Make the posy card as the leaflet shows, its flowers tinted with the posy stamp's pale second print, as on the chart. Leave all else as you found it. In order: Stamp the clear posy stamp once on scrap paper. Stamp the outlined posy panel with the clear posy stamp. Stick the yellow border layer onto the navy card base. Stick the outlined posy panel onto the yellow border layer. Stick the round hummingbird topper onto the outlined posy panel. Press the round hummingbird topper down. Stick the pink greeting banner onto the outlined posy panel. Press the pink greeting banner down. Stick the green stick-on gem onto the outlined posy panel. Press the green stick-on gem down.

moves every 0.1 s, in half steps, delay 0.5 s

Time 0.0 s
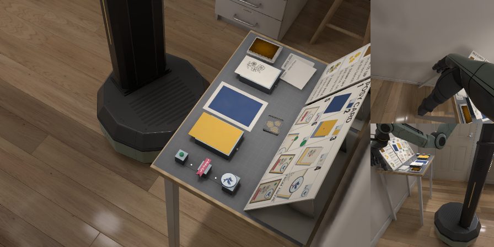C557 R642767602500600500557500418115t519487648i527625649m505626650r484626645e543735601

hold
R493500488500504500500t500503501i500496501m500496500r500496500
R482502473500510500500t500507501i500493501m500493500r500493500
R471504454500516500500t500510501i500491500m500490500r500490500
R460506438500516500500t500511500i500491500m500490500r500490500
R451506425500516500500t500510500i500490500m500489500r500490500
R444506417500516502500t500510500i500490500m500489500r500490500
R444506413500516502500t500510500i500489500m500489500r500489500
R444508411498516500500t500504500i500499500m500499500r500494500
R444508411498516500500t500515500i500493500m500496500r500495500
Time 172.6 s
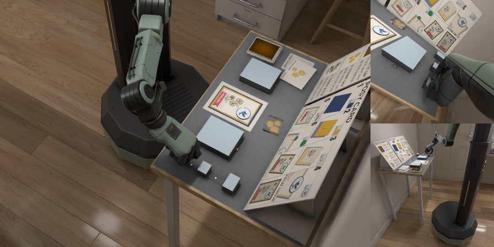C557 R496805423500600500585500447000t522542629i524570631m508552582r487549573e476750520

R576500565t501503499r500501499
R576500565t501504498i501497498m500501499r500501498
R576502565i501496498m500501498
R576502565m500501497r500501498
R576502563
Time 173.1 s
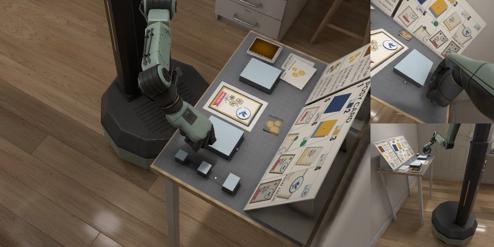C557 R509802434500600500585500447000t522542629i524570631m508552582r487549573e481756531

R576500563
R574500563
R568504558
R559512550
R545524537
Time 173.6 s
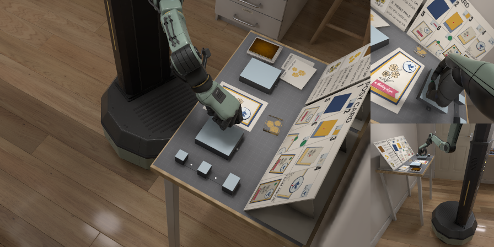C557 R528802450499600500585500447000t523542629i525570631m508553580r487550571e485761547

R530532526
R519532517t500503499i500497499r500500499
R513528511
R506514506t500502499m500499501r500499501
R502504502m500499502r500499502
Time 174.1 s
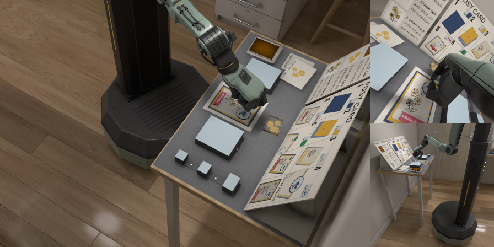C557 R549804469499600500585500447000t523542629i525570631m508554578r487551570e487763557

Rm500500503r500499503
Rm500500502
hold
R500504500
R500510500
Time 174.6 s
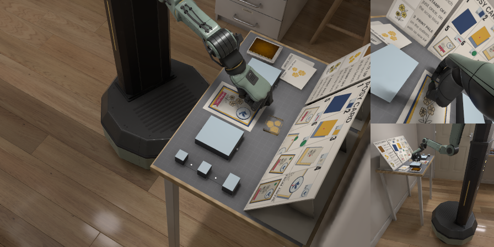C557 R555811473500600500585500447000t523542629i524570631m508553579r487551570e486763560

R500512498
R500512498
R500508500
R500506500
hold
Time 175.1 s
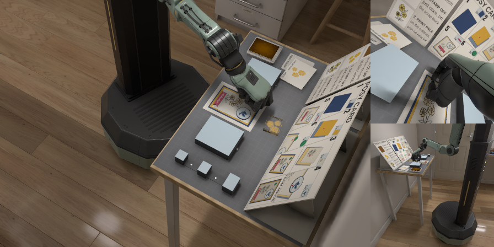C557 R555811473500600500585500447000t522542629i524570631m508553581r487550572e486763560

hold
R500500500
hold
Ri500498499m500500501
Rt500501500i500499500m500500501
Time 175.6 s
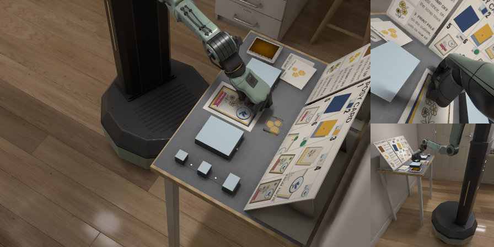C557 R555814473500600500585500447000t522542629i524570631m508553581r487550572e486763560

Rt500499500i500501500m500500499
Rm500500499
Rt500498500i500502500
Rt500497500i500503500m500500502r500499502
Rt500496500i499505500m500500505r500499504
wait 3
R500498500
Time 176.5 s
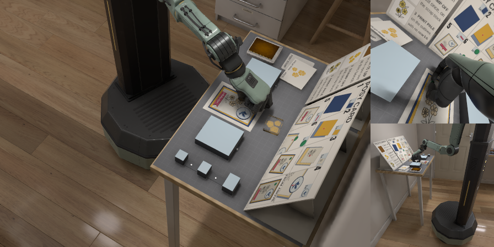C557 R555814473500600500585500447002t522541629i524571631m508553581r487550572e486763560

R500488500
R498480500m500500502r500500501
R484486503r500500502
R474496504i500499500m500500502r500500503
R480506501m500500502
R492512501
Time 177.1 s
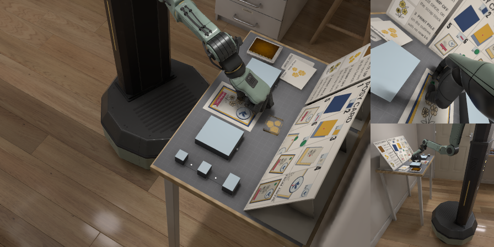C557 R555814473500600500585500447008t522537629i523576631m508553586r487549576e486763560

R500514500t500501500
R500512502
R500510502i500501501
hold
Ri500502502
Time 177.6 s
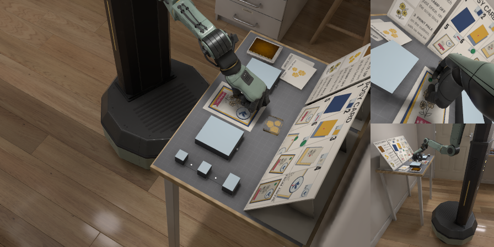C557 R551812473500600500585500447008t522537629i524575631m508552588r487549579e485763562

Ri499503502
R498504504
R498482504
R500456502i499503503
R500428502i500500501
R495414508i500499499
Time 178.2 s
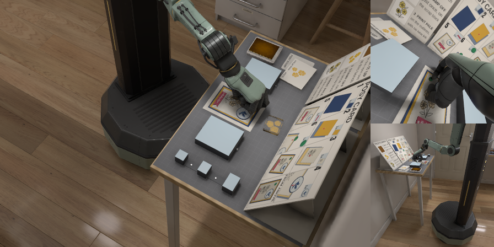C557 R551813473501600500585499447006t522538629i524574629m508552589r487549579e485763562

R487410519
R480412529i500499499
R474418538
R473426540
R474438538
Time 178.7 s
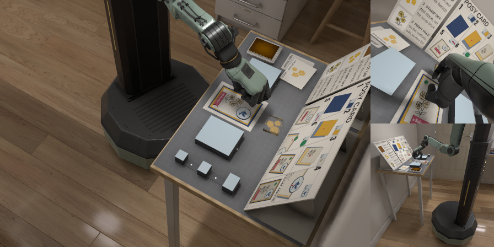C557 R551801474500600500585499447008t522538629i523577632m508552589r487549580e485763561

R478450532
R484462525
R489474519
R495486508
R498496502
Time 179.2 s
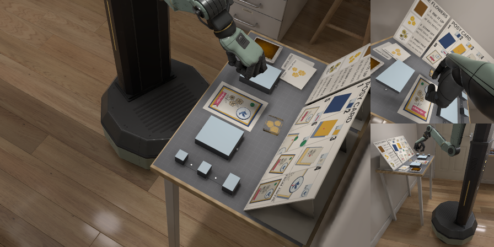C557 R545779483501600499585499447007t522538629i524576631m508552589r487549580e484763563

hold
hold
hold
hold
hold
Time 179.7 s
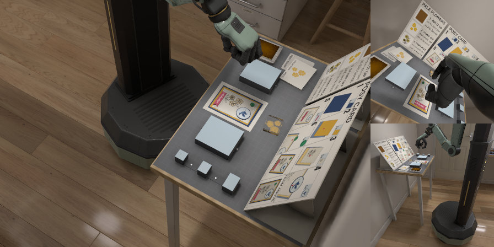C557 R541771488500600500585500447007t522538629i524576631m508552589r487549580e484763564

hold
hold
hold
hold
hold
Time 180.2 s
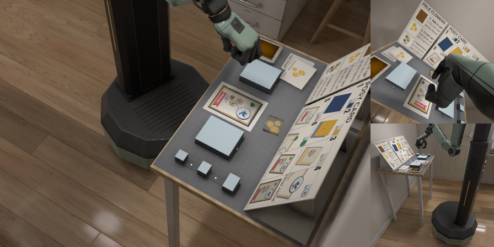C557 R541771488500600500585500447007t522538629i524576631m508552589r487549580e484763563

hold
hold
hold
hold
hold
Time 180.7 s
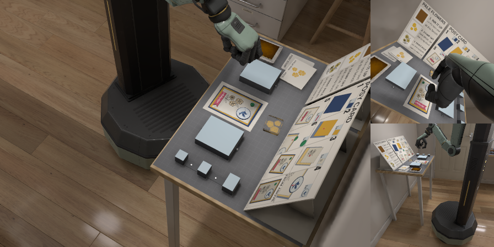C557 R541771488500600500585500447007t522538629i524576631m508552589r487549580e484763563

done
